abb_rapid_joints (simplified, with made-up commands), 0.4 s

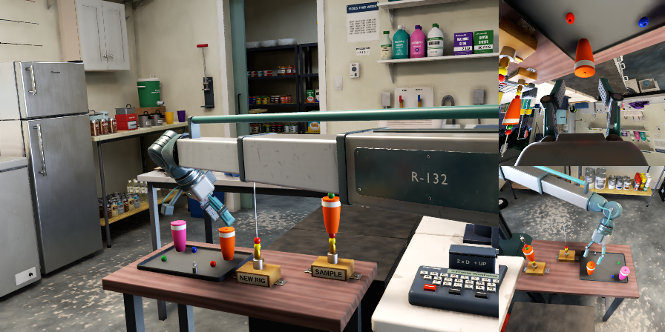R joints 27 88 220 220 -35 -90 94, 785 -522 901, -29 -50 -82, 86 -51 0, 59. Torso joints 636. Camera 169 520 1229, 45 -88 -16, -89 -45 -5
MoveAbsJ [27.0,87.6,220.3,220.2,-35.1,-90.0,94.1], v10, fine, tool0;
g_MoveTo 58.6;
Set_torso [635.6];

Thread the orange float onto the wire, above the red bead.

MoveAbsJ [27.3,87.2,223.1,223.1,-35.2,-89.2,94.1], v30, fine, tool0;
